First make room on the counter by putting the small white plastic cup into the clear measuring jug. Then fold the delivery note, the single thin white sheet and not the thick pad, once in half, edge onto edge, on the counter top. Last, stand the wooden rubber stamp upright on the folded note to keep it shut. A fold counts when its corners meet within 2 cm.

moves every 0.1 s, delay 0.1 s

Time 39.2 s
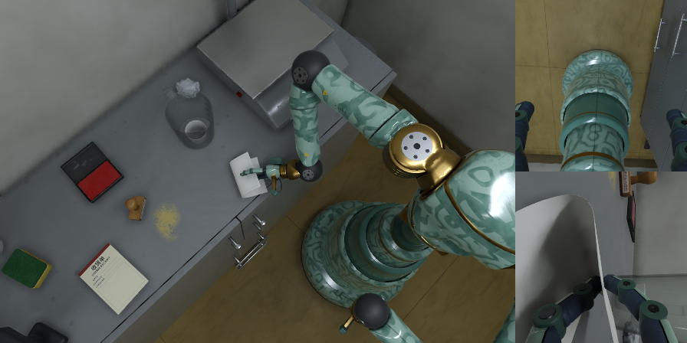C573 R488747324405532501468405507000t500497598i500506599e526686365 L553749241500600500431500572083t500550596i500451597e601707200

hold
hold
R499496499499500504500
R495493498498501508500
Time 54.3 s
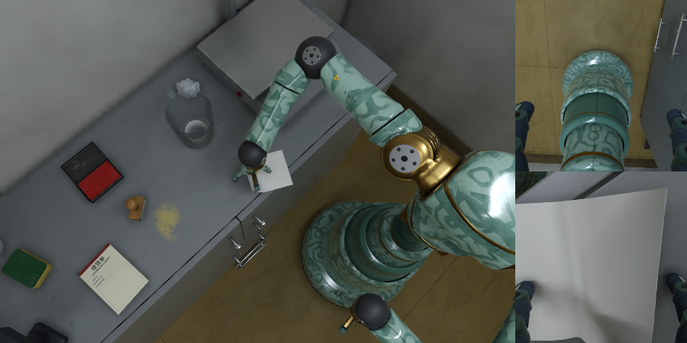C573 R492753326498600499404498472083t500450596i500546597e527675367 L553749241500600500431500572083t500550596i500451597e601707200

R506499501499500503500t500506501i500496500
R505500501499500503500t500506501i500495500
R505500501i500495500
R505500501499500503500i500496500
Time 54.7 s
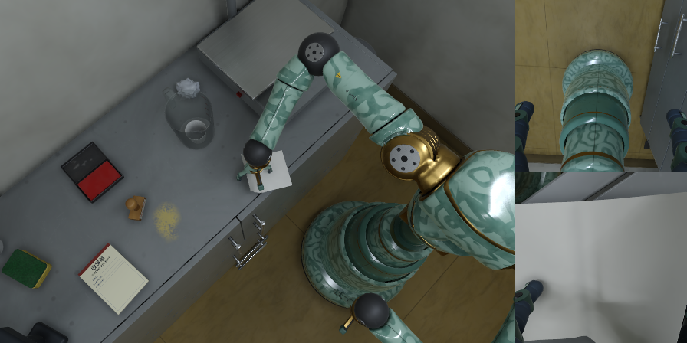C573 R494753326494600498404494472073t500456596i500540597e528674367 L553749241500600500431500572083t500550596i500451597e601707200

R505500501499500504500t500504500i500495500
R505500502499500505500t500504500i500495500e504499503
R505500502499500506500t500504500i500495500e505499504
R505500502498500506500t500504501i500495500
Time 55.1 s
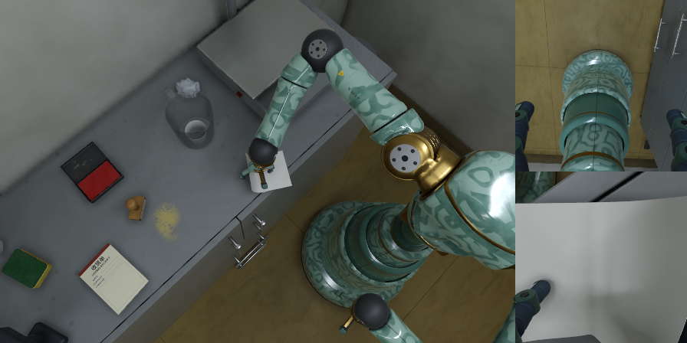C573 R495752326488599497405488472061t500462596i500534597e530672369 L553749241500600500431500572083t500550596i500451597e601707200

R505500502498500505500t500504501i500495500
R505501502499500506500i500495500
R505501501499500507500t500503500i500495500
R505501502498500508500t500503500i500495500
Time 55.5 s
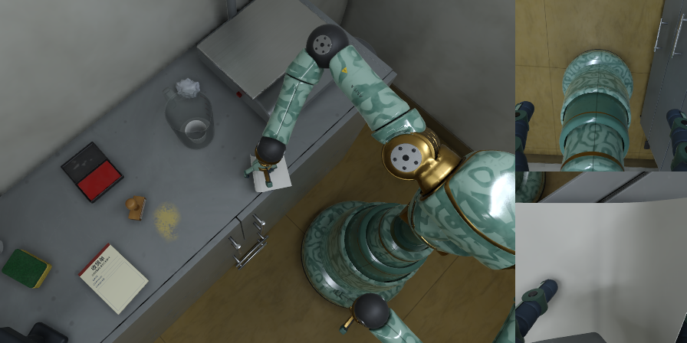C573 R497752327481598495406480472050t500467596i500528597e533670370 L553749241500600500431500572083t500550596i500451597e601707200

R505501502497500509500t500503500i500495500
R505501502497500509500t500503501i500495500
R505501502497500510500t500503501i500495500
R505502502497500511500t500504501i500495500
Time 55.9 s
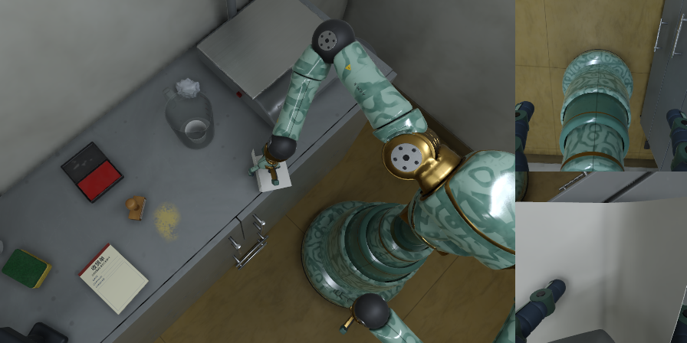C573 R499751327469595491409468473039t500473596i500523597e535668372 L553749241500600500431500572083t500550596i500451597e601707200

R505502502497500513500t500505501i500495500
R505502502496500514500t500505501i500495500
R505502501495500515500t500504501i500495500
R505501502495500516500t500503501i500495500
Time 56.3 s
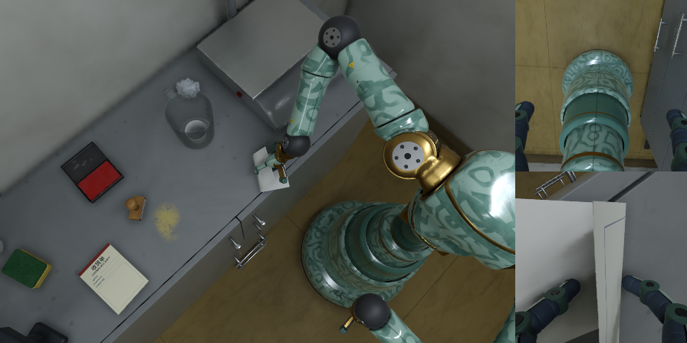C573 R500751328452587486417450476023t500483595i500517597e539669374 L553749241500600500431500572083t500550596i500451597e601707200

R506501502496500517500t500503501i500495500
R506501501495500517500t500503501i500495500
R505501500496500514500t500503501i500494500
R505501500497500510500t500503501i500494500
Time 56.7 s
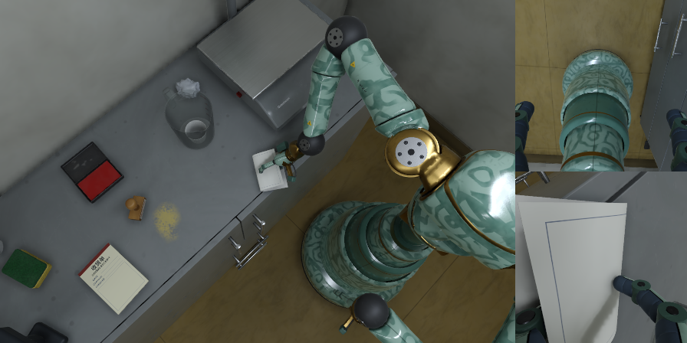C573 R502752329434573481430432479011t500489596i500512597e543674377 L553749241500600500431500572083t500550596i500451597e601707200

R504501500498500506500t500504501i500494500
R504501501499500504500t500504501i500494500
R504502501t500505500i500494500
R503501501500500500500t500506500i500494500
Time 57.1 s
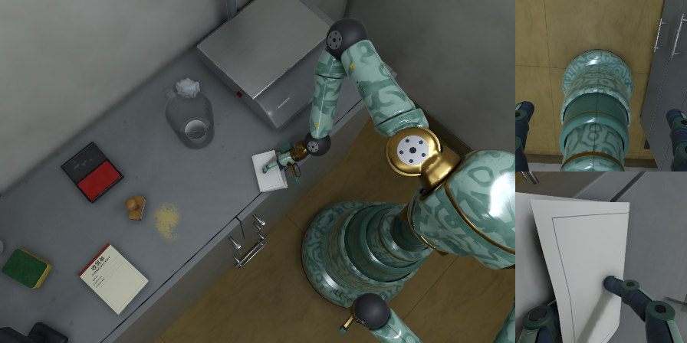C573 R503752329430568479434427481001t500494597i500506597e544675378 L553749241500600500431500572083t500550596i500451597e601707200

R502501501t500505500i500493499
R502500500500500499500t500506499i500491498
Rt500505498i500490496
R500500500t500507497i500486494
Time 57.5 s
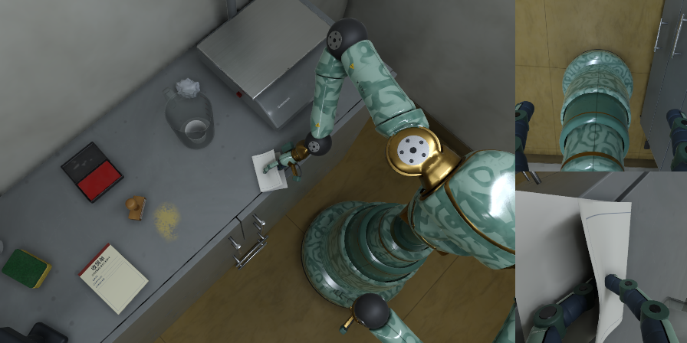C573 R503753329431569479434428481000t500497598i500507599e544675378 L553749241500600500431500572083t500550596i500451597e601707200

R492500498t500507496
R481500496
R474500495
R471500495
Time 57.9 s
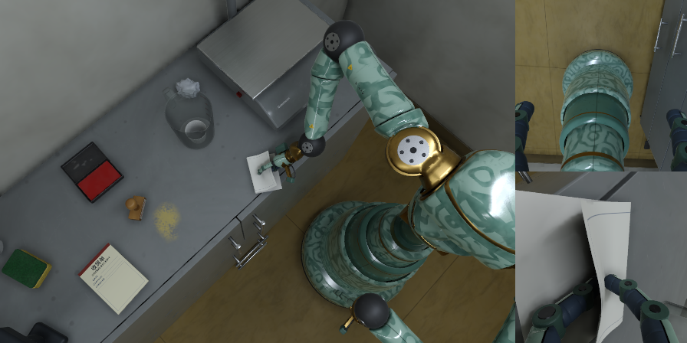C573 R498753328431569479434428481000t500497597i500507599e542676377 L553749241500600500431500572083t500550596i500451597e601707200

R470499495
R470499495
R470499494
R471499494
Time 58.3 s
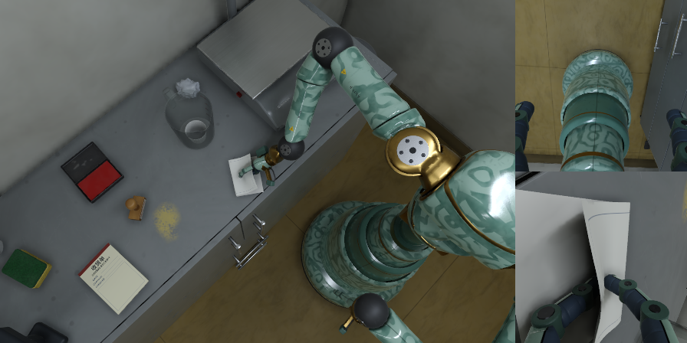C573 R483753325431569479434428481000t500496597i500506599e535678373 L553749241500600500431500572083t500550596i500451597e601707200

R474499495
R479499496
R488499498
hold
